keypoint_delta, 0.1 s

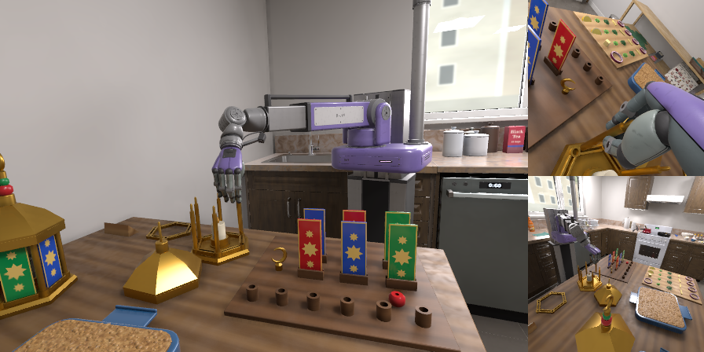R -83 191 726, 0 100 0, -5 0 -100, 3, tips 15 38 122, 22 59 122, 4 52 122, -13 52 119, -28 54 107. Base. Camera 1200, -1 19 98, 100 6 0

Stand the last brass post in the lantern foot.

R500528499500501496500501505t503509497i498491497m500500500r500500500l500500500 B500500500
